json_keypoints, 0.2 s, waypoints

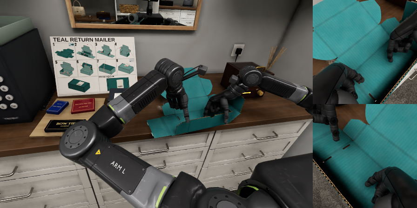R 461 -48 32, -44 17 -88, 82 48 -31, 56, tips 14 -2 125, 16 95 126, 7 43 75, -10 40 66, -22 39 60. L 445 107 86, -35 -29 -89, -92 29 26, 58, tips 15 3 125, 15 -96 126, 6 -44 73, -10 -40 65, -21 -39 59. Base. Camera -15 356 485, 79 -21 -58, -22 -97 6
{"right": {"points": [514.2, -68.4, 137.8, 430.2, -66.1, 44.1, 492.3, -29.2, 20.1], "thumb": [14.0, -2.0, 124.5], "index": [16.1, 94.9, 126.1], "middle": [6.5, 43.4, 74.7], "ring": [-9.8, 39.9, 65.8], "little": [-21.6, 39.2, 60.0]}, "left": {"points": [486.9, 142.0, 193.4, 409.3, 118.6, 96.6, 481.4, 96.3, 75.9], "thumb": [14.8, 3.3, 125.4], "index": [14.8, -96.3, 126.5], "middle": [6.2, -43.6, 73.3], "ring": [-9.6, -40.4, 65.1], "little": [-21.3, -38.8, 58.7]}, "base": [0.0, 0.0, 0.000]}

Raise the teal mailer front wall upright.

{"right": {"points": [515.4, -68.2, 125.5, 429.4, -67.2, 33.7, 490.4, -30.9, 8.0], "thumb": [11.4, 2.5, 125.0], "index": [13.6, 102.2, 124.2], "middle": [6.6, 43.5, 74.8], "ring": [-9.8, 40.0, 65.3], "little": [-21.4, 39.2, 60.1]}, "left": {"points": [503.1, 184.4, 197.9, 437.1, 158.0, 93.6, 512.3, 141.0, 79.7], "thumb": [14.8, 2.3, 124.5], "index": [14.8, -95.2, 125.7], "middle": [6.2, -43.8, 74.2], "ring": [-9.7, -40.5, 66.0], "little": [-21.2, -38.9, 59.3]}}
